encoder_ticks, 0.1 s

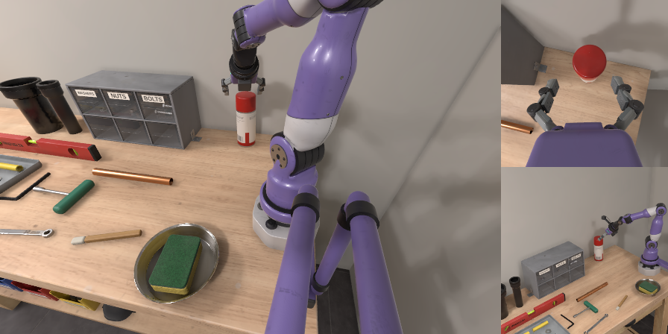R joints 46 -16 132 20 25 13, 160 -284 195, 18 -64 -75, -96 -27 0, 82. Camera 17 316 418, 15 -76 -63, -98 -20 0
2570,1867,3547,2277,2330,2200,82

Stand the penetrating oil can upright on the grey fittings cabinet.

2617,1879,3552,2243,2290,2180,82
